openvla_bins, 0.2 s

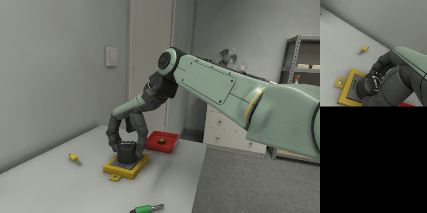R -90 115 535, -5 97 23, -87 -15 47, 50, tips 19 20 148, 31 90 150, 8 89 150, -13 50 69. Camera 296, 6 -97 -23

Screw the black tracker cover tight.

128 128 128 127 171 140 79 128 128 128 128 128 128 128 128 128 128 128 128
